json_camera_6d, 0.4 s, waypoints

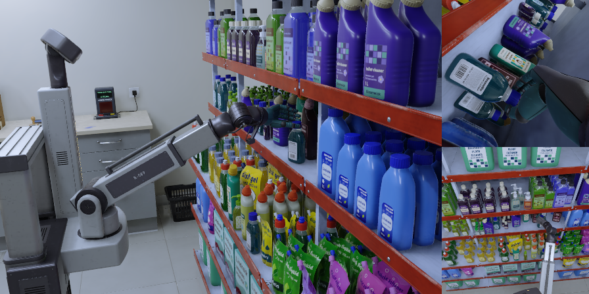R 273 -82 1595, 98 21 -7, 13 -27 95, 30, tips 15 23 122, 21 70 123, 4 67 123, -12 65 120, -28 69 108. Base. Camera 832, -4 -96 -27
{"arm": {"position": [0.273, -0.082, 1.595], "rotation": [-0.178, 0.939, 0.294, 0.129, -0.274, 0.953], "gripper": 0.030, "thumb": [0.015, 0.023, 0.122], "index": [0.021, 0.070, 0.123], "middle": [0.004, 0.067, 0.123], "ring": [-0.012, 0.065, 0.120], "little": [-0.028, 0.069, 0.108]}, "base": [0.000, 0.000, 0.000]}

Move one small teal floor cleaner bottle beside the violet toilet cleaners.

{"arm": {"position": [0.273, -0.082, 1.595], "rotation": [-0.178, 0.939, 0.294, 0.129, -0.274, 0.953], "gripper": 0.022, "thumb": [0.016, 0.032, 0.120], "index": [0.021, 0.067, 0.123], "middle": [0.004, 0.063, 0.122], "ring": [-0.012, 0.063, 0.120], "little": [-0.027, 0.065, 0.108]}, "base": [0.000, 0.000, 0.000]}
